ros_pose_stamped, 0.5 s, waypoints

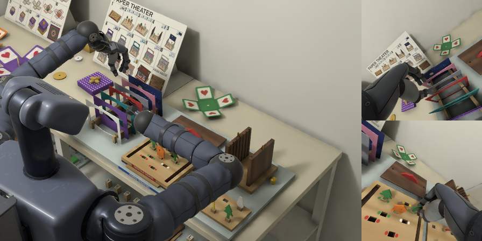R 577 14 897, 9 -1 -100, 97 -24 9, 0, tips 15 35 124, 17 52 126, 6 45 63, -10 42 56, -22 42 51. L 701 341 1011, 0 0 -100, -99 12 0, 16, tips 15 -31 124, 23 -63 125, 6 -62 125, -10 -40 66, -21 -39 59. Base. Camera -488 -757 2066, 64 45 -62, 57 -82 -1
right_pose: {position: {x: 0.5774, y: 0.0139, z: 0.8967}, orientation: {x: 0.788, y: 0.614, z: 0.032, w: 0.033}}
right_gripper: {position: 0.0000}
right_thumb: {thumb_x: 0.0149, thumb_y: 0.0347, thumb_z: 0.1243}
right_index: {index_x: 0.0167, index_y: 0.0518, index_z: 0.1257}
right_middle: {middle_x: 0.0061, middle_y: 0.0452, middle_z: 0.0630}
right_ring: {ring_x: -0.0101, ring_y: 0.0425, ring_z: 0.0561}
right_little: {little_x: -0.0218, little_y: 0.0418, little_z: 0.0510}
left_pose: {position: {x: 0.7013, y: 0.3408, z: 1.0110}, orientation: {x: -0.664, y: 0.747, z: -0.001, w: 0.000}}
left_gripper: {position: 0.0162}
left_thumb: {thumb_x: 0.0152, thumb_y: -0.0310, thumb_z: 0.1245}
left_index: {index_x: 0.0234, index_y: -0.0626, index_z: 0.1250}
left_middle: {middle_x: 0.0058, middle_y: -0.0617, middle_z: 0.1255}
left_ring: {ring_x: -0.0099, ring_y: -0.0402, ring_z: 0.0664}
left_little: {little_x: -0.0212, little_y: -0.0386, little_z: 0.0591}
base: {forward: 0.0000, left: 0.0000, turn_left: 0.000}

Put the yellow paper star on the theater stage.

right_pose: {position: {x: 0.5776, y: 0.0141, z: 0.8980}, orientation: {x: 0.788, y: 0.614, z: 0.032, w: 0.033}}
right_gripper: {position: 0.0047}
right_thumb: {thumb_x: 0.0149, thumb_y: 0.0328, thumb_z: 0.1243}
right_index: {index_x: 0.0154, index_y: 0.0608, index_z: 0.1255}
right_middle: {middle_x: 0.0062, middle_y: 0.0423, middle_z: 0.0711}
right_ring: {ring_x: -0.0100, ring_y: 0.0405, ring_z: 0.0642}
right_little: {little_x: -0.0209, little_y: 0.0395, little_z: 0.0564}
left_pose: {position: {x: 0.7014, y: 0.3408, z: 1.0109}, orientation: {x: -0.664, y: 0.747, z: -0.001, w: 0.000}}
left_gripper: {position: 0.0159}
left_thumb: {thumb_x: 0.0153, thumb_y: -0.0309, thumb_z: 0.1245}
left_index: {index_x: 0.0239, index_y: -0.0626, index_z: 0.1248}
left_middle: {middle_x: 0.0058, middle_y: -0.0611, middle_z: 0.1250}
left_ring: {ring_x: -0.0104, ring_y: -0.0402, ring_z: 0.0659}
left_little: {little_x: -0.0208, little_y: -0.0387, little_z: 0.0593}
